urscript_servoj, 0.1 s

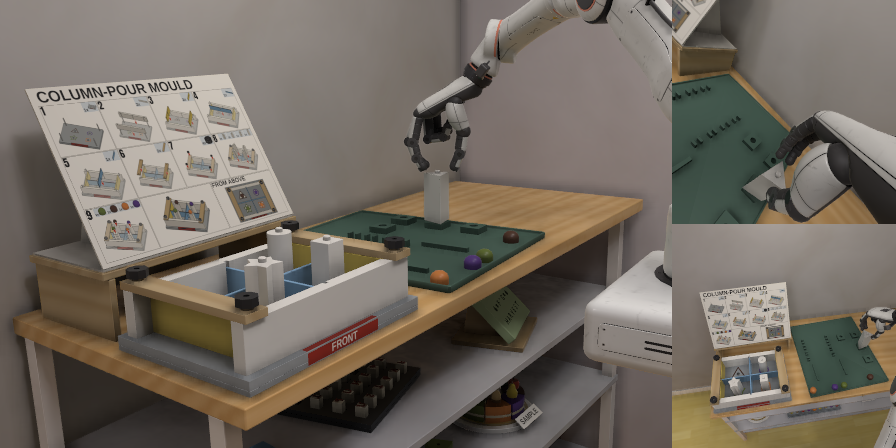R joints 40 47 59 18 65 -87, 719 -389 159, 0 0 -100, 97 23 0, 49, tips 22 31 176, 34 101 178, 9 102 178, -14 57 94, -30 56 84. Torso joints 572. Base. Camera -125 1073 426, 60 -77 -23, -79 -61 -4
servoj([0.6914, 0.8190, 1.0300, 0.3200, 1.1338, -1.5105])
rq_move(163)
set_thumb([0.022, 0.031, 0.176])
set_index([0.034, 0.101, 0.178])
set_middle([0.009, 0.102, 0.178])
set_ring([-0.014, 0.057, 0.094])
set_little([-0.030, 0.056, 0.084])
set_torso([0.572])
set_base([0.000, 0.000, 0.0000])

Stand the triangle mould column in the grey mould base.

servoj([0.6896, 0.8223, 1.0279, 0.3201, 1.1260, -1.4987])
rq_move(162)
set_base([0.000, 0.000, -0.0001])
